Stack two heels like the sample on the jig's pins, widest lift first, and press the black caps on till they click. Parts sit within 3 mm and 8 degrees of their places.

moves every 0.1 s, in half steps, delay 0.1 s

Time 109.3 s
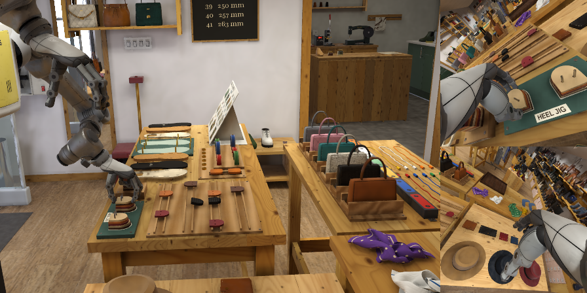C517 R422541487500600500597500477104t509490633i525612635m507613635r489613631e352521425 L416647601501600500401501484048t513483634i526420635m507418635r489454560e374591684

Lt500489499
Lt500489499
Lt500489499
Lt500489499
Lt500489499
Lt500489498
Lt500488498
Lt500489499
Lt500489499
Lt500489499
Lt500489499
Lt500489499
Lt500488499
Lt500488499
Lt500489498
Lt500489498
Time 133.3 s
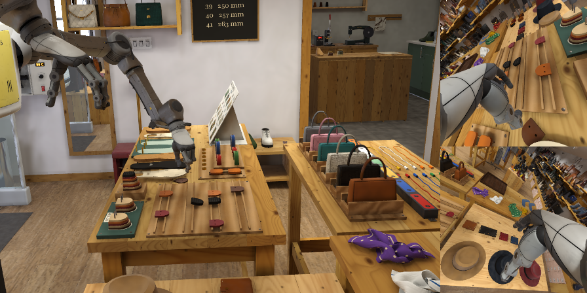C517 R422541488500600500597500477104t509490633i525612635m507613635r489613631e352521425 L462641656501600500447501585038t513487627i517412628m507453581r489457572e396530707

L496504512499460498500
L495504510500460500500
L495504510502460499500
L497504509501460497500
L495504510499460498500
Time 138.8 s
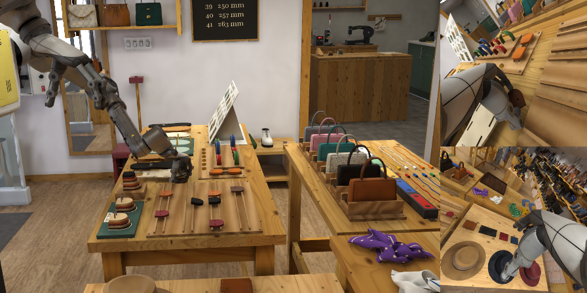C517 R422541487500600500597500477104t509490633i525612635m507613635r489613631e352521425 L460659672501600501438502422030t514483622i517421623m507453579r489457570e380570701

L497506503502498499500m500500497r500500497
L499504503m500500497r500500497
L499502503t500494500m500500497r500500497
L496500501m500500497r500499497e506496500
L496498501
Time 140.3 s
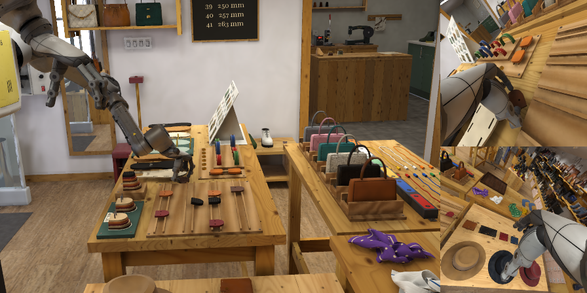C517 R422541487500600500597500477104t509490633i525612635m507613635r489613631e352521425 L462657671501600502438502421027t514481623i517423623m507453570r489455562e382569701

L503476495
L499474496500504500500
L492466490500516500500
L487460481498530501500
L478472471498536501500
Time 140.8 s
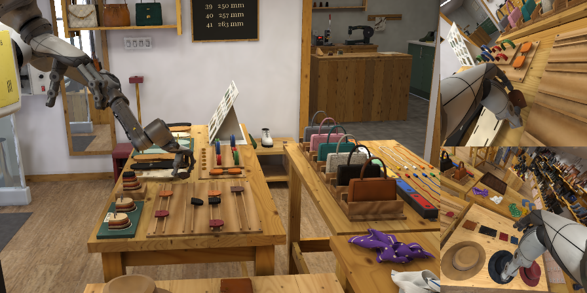C517 R422541487500600500597500477104t509490633i525612635m507613635r489613631e352521425 L462651669502600502435502424027t515481622i517422624m507452570r489454561e383565703

L470486461499538503500e495476516
L468496454501538502500e497484509
L472498452500540500500
L470502453498540501500
L468504454498538501500
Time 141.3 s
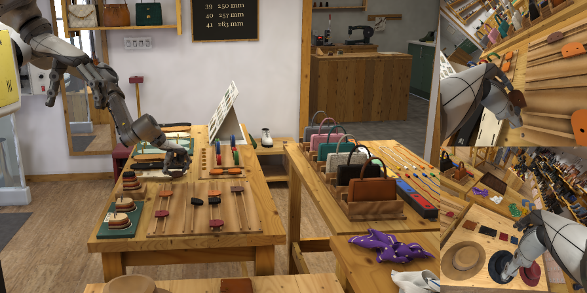C517 R422541487500600500597500477104t509490633i525612635m507613635r489613631e352521425 L456647659501600501413502451027t515481622i517422624m507452570r489454561e380559707

L468508454498538501500
L469510458499538503500
L477512468499538503500
L484514478498536501500e504488505
L492520490498522501500e504500499
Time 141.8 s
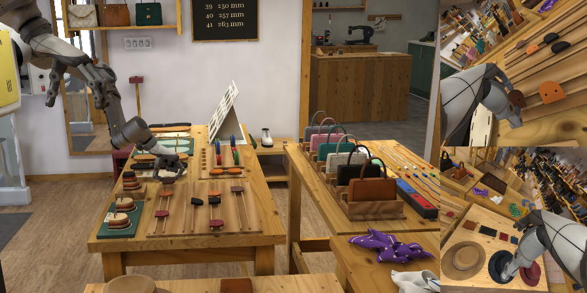C517 R422541487500600500597500477104t509490633i525612635m507613635r489613631e352521425 L449649648500600501401500483027t515481622i517422624m507452570r489454561e378559709

L497524497498508501500e500512494
L498518501
hold
Lt501494498
hold
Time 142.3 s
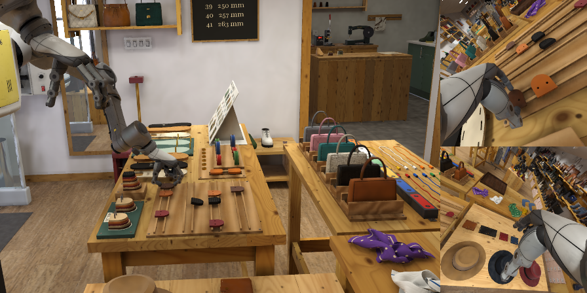C517 R422541487500600500597500477104t509490633i525612635m507613635r489613631e352521425 L448654646500600500400500493028t514481622i517423623m507452570r489454561e378560708

hold
hold
Lt500497500i500503500
Lt500500501i500501500
Lt500501500i500499500
Lt500501500
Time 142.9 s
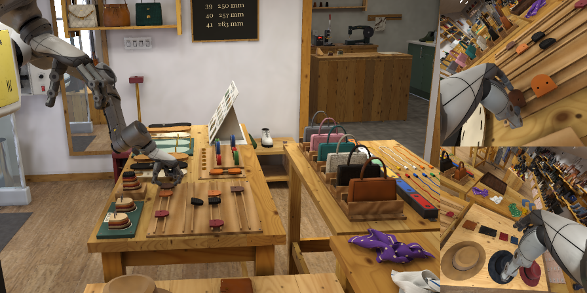C517 R422541487500600500597500477104t509490633i525612635m507613635r489613631e352521425 L448654646500600500400500493028t515481622i517422624m507452570r489454561e378560708

Lt500502501i500498500
Li500498500
Lt499505505i500495502
Lt497511508i499491506m500501505r500501505
Lt498505506i499492506m500500506r500501506
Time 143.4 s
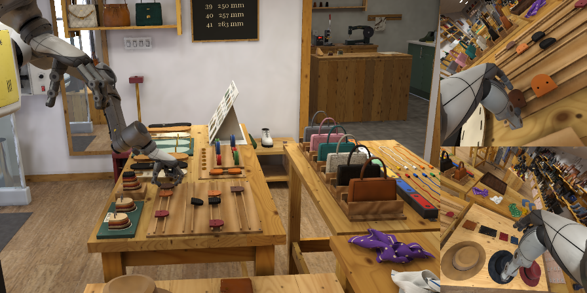C517 R422541487500600500597500477104t509490633i525612635m507613635r489613631e352521425 L448654647500600500400500493032t514484624i517419624m507452570r489454561e378560708

Lt499504502m500500507r500501506
Lt500497499m500500505r500501505
Lt500499499
Lt500498499m500500502
L498496501r500500501
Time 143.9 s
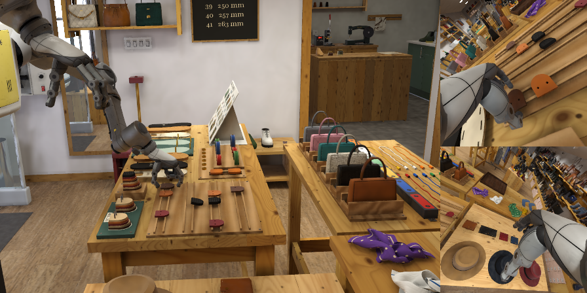C517 R422541487500600500597500477104t509490633i525612635m507613635r489613631e352521425 L448654647500600500400500493041t513489630i516411630m507453579r489456570e378560708

L498494501
L497492499
L497490499
L497484499
L497476499
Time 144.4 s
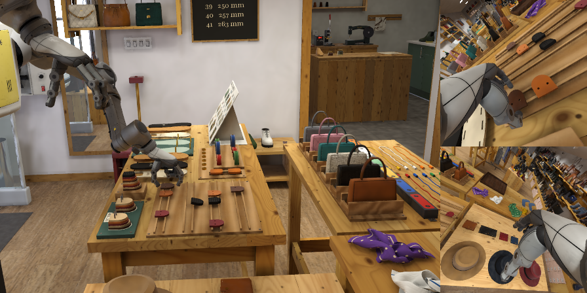C517 R422541487500600500597500477104t509490633i525612635m507613635r489613631e352521425 L448653647500600500400500493040t513488629i516411630m507453580r489456571e378559709

L497470499
L496464501500502500500
L496462501500508500500
L496470501500508500500
hold
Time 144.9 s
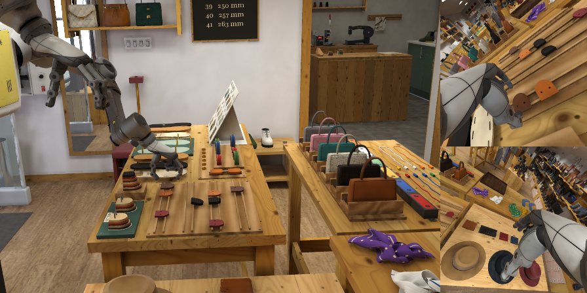C517 R422541487500600500597500477104t509490633i525612635m507613635r489613631e352521425 L448645647500600500400500495040t513488629i516411630m507453580r489456571e378554711

L497496499
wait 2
Li500499501m500500501
Lt499505503i502493504m499499512
Lt498512505i505486505m498486537
Lt497516504i507483503m499462549
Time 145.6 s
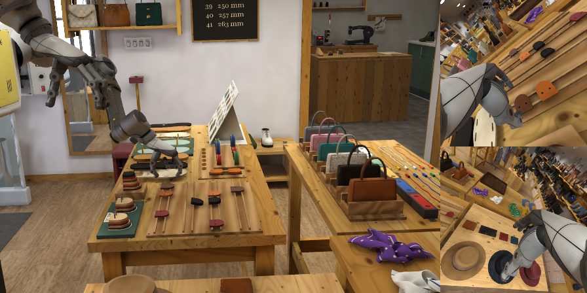C517 R422541487500600500597500477104t509490633i525612635m507613635r489613631e352521425 L448644647500600500400500497043t512489630i516408632m506453584r489456571e378552712

Lt498514501i506486500m501439537
Li505493500m502452516
Lt499505499i503497500m502473502
hold
hold
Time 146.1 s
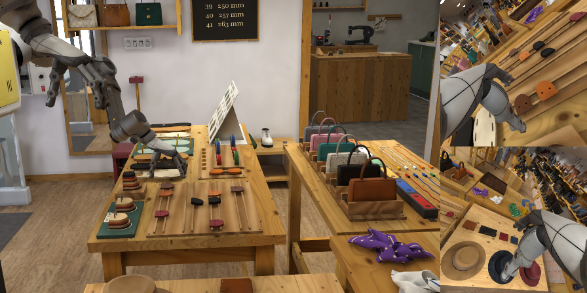C517 R422541487500600500597500477104t509490633i525612635m507613635r489613631e352521425 L448644647500600500400500497103t509508633i526387635m507390636r489456571e378552712

L498500501t501494501i500504501m500504500
L498502501t502490501i500507500m500508500
L497504499t502489501i500508500m500511500
L497506499500502500500t502490500i500506499m500511500
L498506501t502490500i500507499m500510500
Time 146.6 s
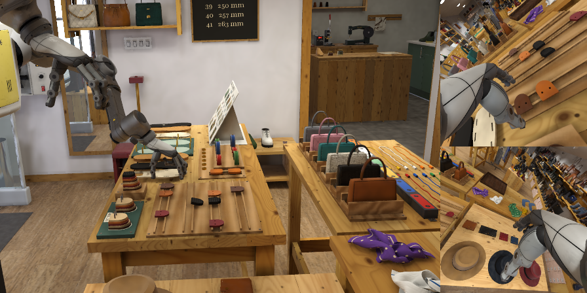C517 R422541487500600500597500477104t509490633i525612635m507613635r489613631e352521425 L448644647500600500400500497087t510500634i526397636m507396635r489456571e378553711

L498504501t502490500i500508500m500510500
L496504501t501496500i500510500m500505500
L496504499t500497500i500505500m500505500
L497506499t500498500i500504500m500504500
L497504499t500498500i500501500m500502500
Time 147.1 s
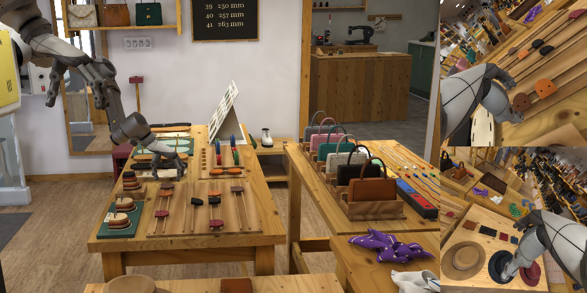C517 R422541487500600500597500477104t509490633i525612635m507613635r489613631e352521425 L448646647500600500400499498063t512489634i526409636m507409635r489456571e378554711

L498504501t501488499i500506500m500506499r500500498
L498504501500502500500t500499500i500502500m500501500r500501500
L498504501r500500501
L496504501
L496506501e505504496
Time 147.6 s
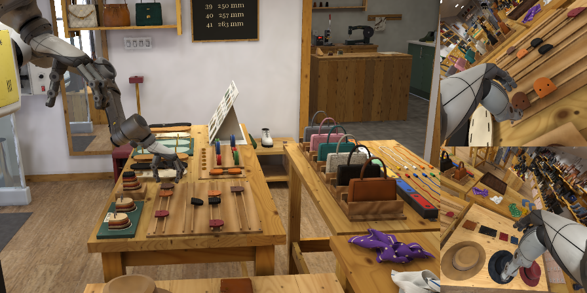C517 R422541487500600500597500477104t509490633i525612635m507613635r489613631e352521425 L448648647499600500400499499055t513484634i526413636m507413635r489457571e378555711

L498504501e507502496
Le507502496
L497500499
hold
hold
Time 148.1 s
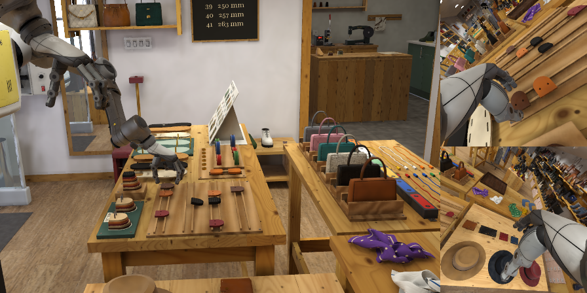C517 R422541487500600500597500477104t509490633i525612635m507613635r489613631e352521425 L448649647499600500400499499057t513486634i526413636m507412635r489456572e378555711

L498514501t500498500i500502500m500502500
L496528501500498500500t501495500i500505500m500505500
L496522499m500505500
Lt501496500i500505500m500505500
Lt501496500i500506500m500505500
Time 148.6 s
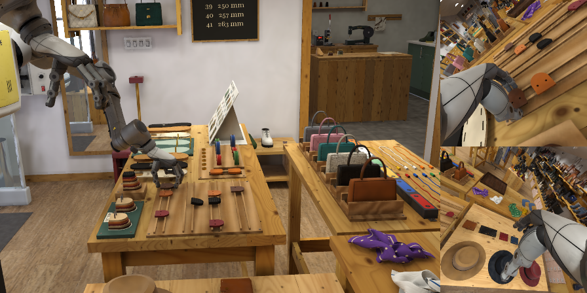C517 R422541487500600500597500477104t509490633i525612635m507613635r489613631e352521425 L447653647499600500400499498049t513482634i526417636m507417635r489456572e377558709

L498498501t500501500i500506500m500501500
Lt500496499i500501499m500501499r500500499
Lt501491499i499502499m500503499r500500497
Lt501487498i499503499m500504499r500500497
L497496499t501490499r500500497
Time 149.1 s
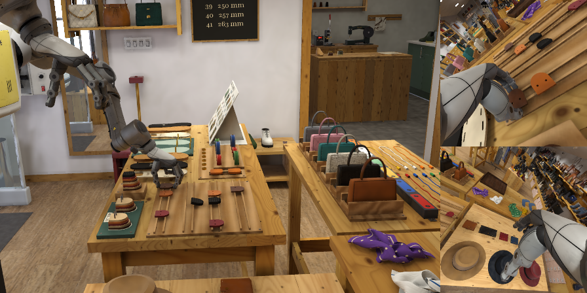C517 R422541487500600500597500477104t509490633i525612635m507613635r489613631e352521425 L447653647499600500400499498046t513481634i526419635m507419635r489456570e377558709

L497478499t501490499i500506500m500506499r500500497
L497454499t500490499r500500497
L496422493t500490499i499506499r500500497e512448517
L492404482t501489499i499505499r500499497e518440515
L477426449t501489498r500499497e520478498
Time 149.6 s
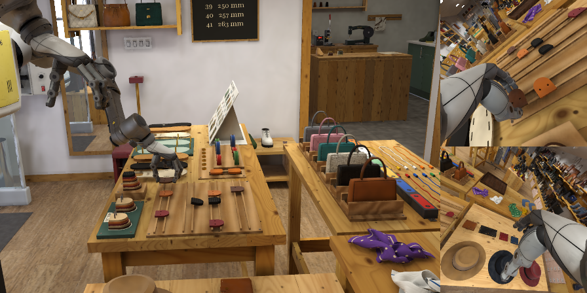C517 R422541488500600500597500477104t509490633i525612635m507613635r489613631e352521425 L447645646500600500400500498045t513481634i526420636m507419635r489456565e378552712

L463462413500500500500t501489498r500499497e525530475
L454490393t501489498m500505499e528568457
L454496391t501490499r500499498e531578446
L454500391t501490499e530582438
L452500392500500500500t501489498r500499499e531582429
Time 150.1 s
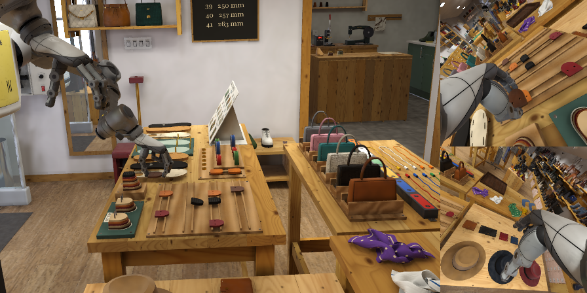C517 R422541487500600500597500477104t509490633i525612635m507613635r489613631e352521425 L439635626500600500400500497045t513481634i526420636m507419635r489455561e384559706

L452498392t501489498e529582421
L452498394t501489498e528578413
L454500391t500490499e526576405
L454500391t500490499e521572398
L452500394t500489499e517566391
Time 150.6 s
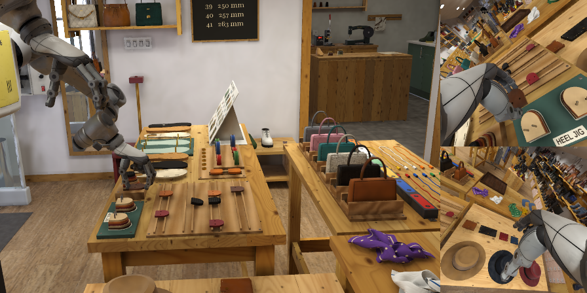C517 R422541487500600500597500477104t509490633i525612635m507613635r489613631e352521425 L427635598500600500400500497045t513481634i526420636m507419635r489454560e391580685

L454504397t501489498e511558393
L461512412t501489498e505548406
L470518434t500489498e500534429
L482518464t500490499e498518456
L491516486t500490499
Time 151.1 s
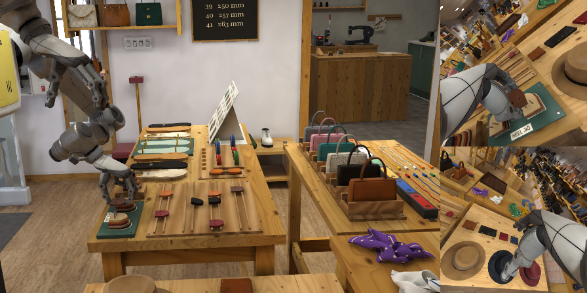C517 R422541487500600500597500477104t509490633i525612635m507613635r489613631e352521425 L417637573500600500400500497045t513481634i526420636m507419635r489454560e393594661

L497510499t500489499
Lt500489498
Lt500489498
L499498503500498500500t500489498
Lt500490498
